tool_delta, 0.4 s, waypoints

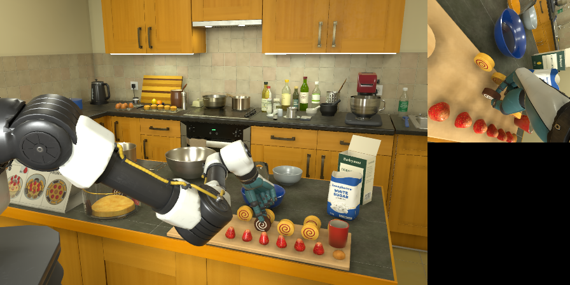R 142 502 1019, 26 90 -34, 41 21 89, 5, tips 15 33 125, 15 62 126, 7 44 74, -10 40 66, -21 39 59. Base. Camera 557, 0 25 97, 100 1 0

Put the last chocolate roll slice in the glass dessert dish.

R500498494500500500495t501511496i502489496m500500495r500500495l501501496 B500500500
